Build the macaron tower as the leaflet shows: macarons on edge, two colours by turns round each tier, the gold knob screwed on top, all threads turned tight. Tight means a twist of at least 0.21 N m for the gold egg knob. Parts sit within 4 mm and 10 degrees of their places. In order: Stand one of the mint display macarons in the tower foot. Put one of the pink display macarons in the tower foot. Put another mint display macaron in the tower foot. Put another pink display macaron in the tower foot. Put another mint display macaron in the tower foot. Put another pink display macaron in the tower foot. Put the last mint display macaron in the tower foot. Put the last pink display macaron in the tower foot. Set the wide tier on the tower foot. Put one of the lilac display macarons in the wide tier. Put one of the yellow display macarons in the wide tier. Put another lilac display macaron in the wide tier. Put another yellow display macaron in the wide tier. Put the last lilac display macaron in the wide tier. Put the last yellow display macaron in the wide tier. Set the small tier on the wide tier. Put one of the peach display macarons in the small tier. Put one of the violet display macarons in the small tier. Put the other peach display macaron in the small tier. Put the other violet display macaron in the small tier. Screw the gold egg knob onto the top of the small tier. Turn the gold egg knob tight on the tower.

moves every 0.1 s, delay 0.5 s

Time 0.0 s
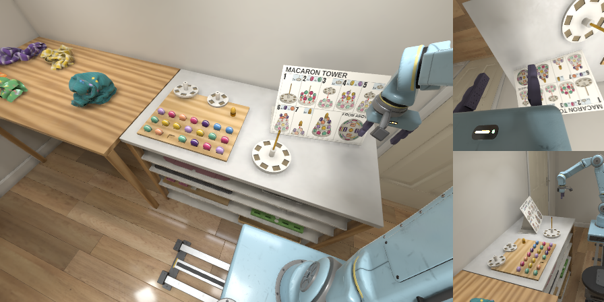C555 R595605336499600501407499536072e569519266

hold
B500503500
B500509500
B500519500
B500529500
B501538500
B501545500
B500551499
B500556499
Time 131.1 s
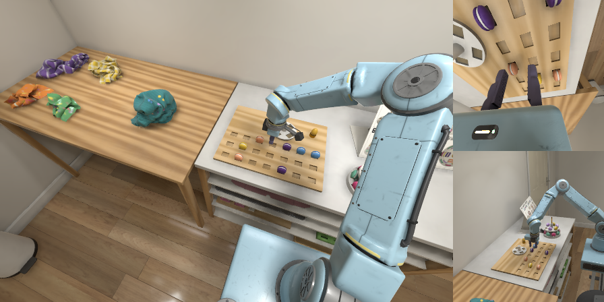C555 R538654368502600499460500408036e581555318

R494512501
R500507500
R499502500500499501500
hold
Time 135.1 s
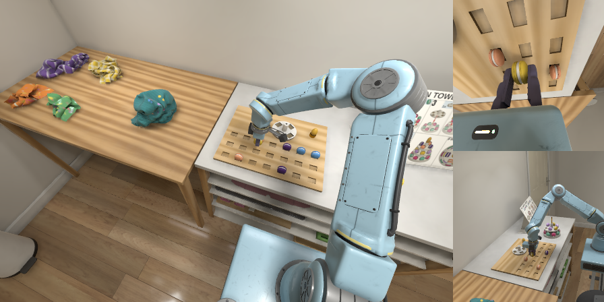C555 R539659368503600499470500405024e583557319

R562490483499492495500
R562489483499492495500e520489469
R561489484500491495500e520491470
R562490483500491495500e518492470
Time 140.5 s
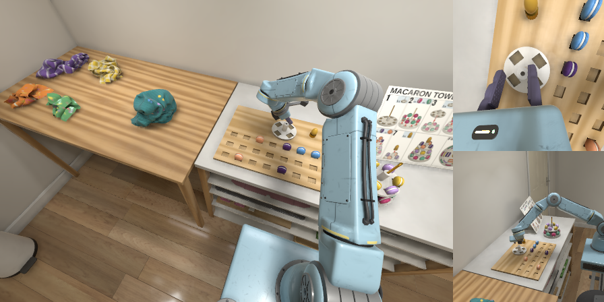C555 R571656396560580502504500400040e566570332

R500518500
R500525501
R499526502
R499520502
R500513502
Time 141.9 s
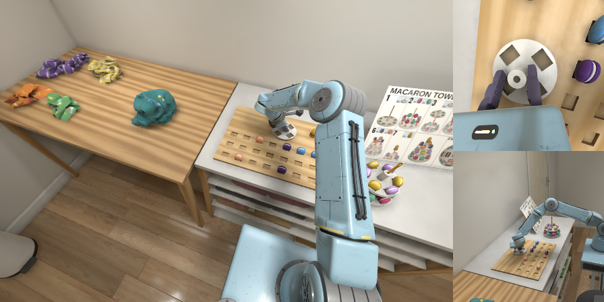C555 R571669397560580502504500400040e565579336

hold
hold
R501491500
R503479499
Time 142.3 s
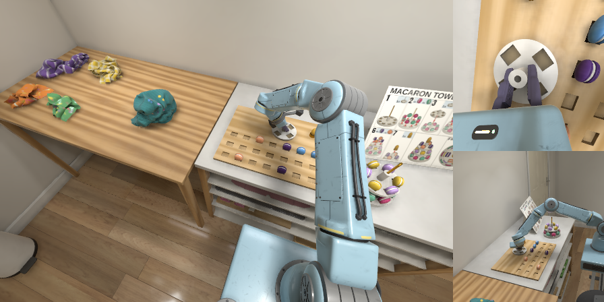C555 R571669397560580502504500400022e565579336

R512468492500501500500e511476488
R523463483500503500500e519468481
R536463474500506500500e524465476
R544467467500508500500e527465472
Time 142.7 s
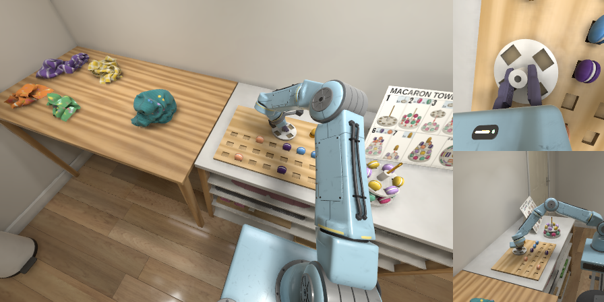C555 R571669397560580502504500400022e565578335

R549470464499509500500e527467470
R549472463499509500500e526470469
R549473463500509500500e524473468
R550473463500510500500e521475467
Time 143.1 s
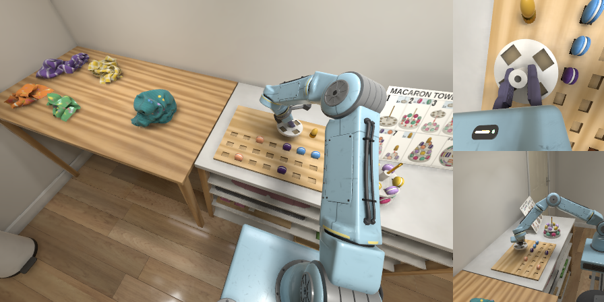C555 R578655392560580501501500400022e572565327

R550472463500510500500e519476467
R549472464500509500500e516478467
R547474464499508500500e514481468
R545476463499507500500e512483469
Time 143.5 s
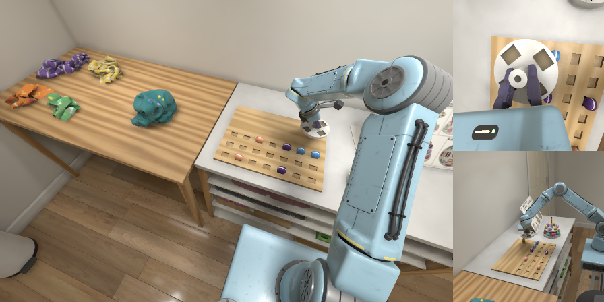C555 R599642376560580493488500401022e584552314

R538482466500505500500e509485472
R530487470e506488476
R518494478e503492483
R508499485e502495490
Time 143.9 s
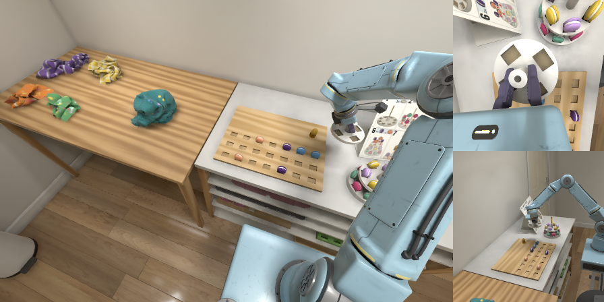C555 R621630360558580484474500403022e591542299

R502501492
hold
hold
hold
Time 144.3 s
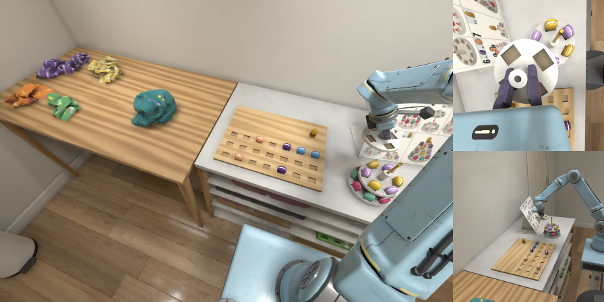C555 R636623345557580481469500405022e594536288

hold
hold
hold
R502500496
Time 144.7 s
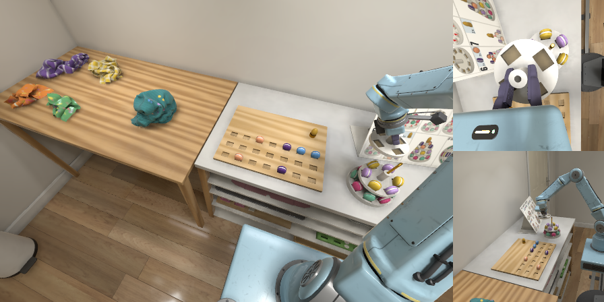C555 R637623342557580481469500405022e594536287

R504500490
R506500480
R508500472501500499500
R509500471
R508500474
R506501482
R504502488
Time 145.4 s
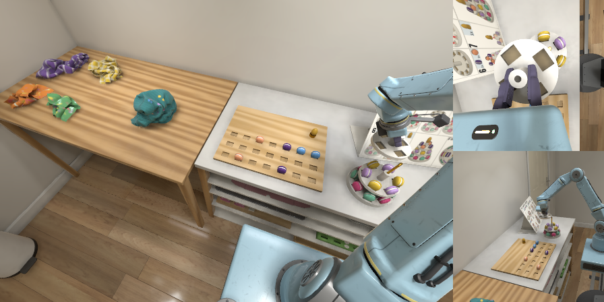C555 R638623338557580481469500405022e594534284

R502503494
R501504497
R500506498
R499507499500499501500
